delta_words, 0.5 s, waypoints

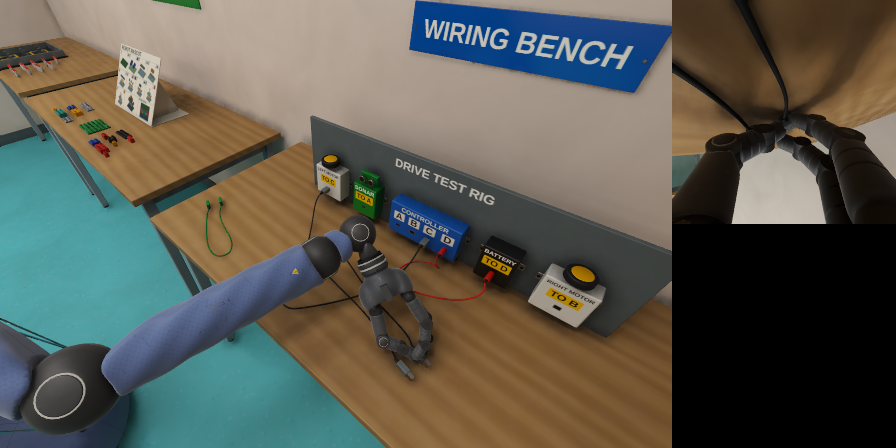R 153 624 301, 43 64 -64, 90 -34 27, 0, tips 0 -9 174, 15 16 179, -15 0 174. Base. Camera 648, -1 67 74, 100 1 0

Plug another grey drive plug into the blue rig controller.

R up 15 away 5 tipnear 1 ccw 2 tipleft 1t500522487i500471486m500489494 B500500500
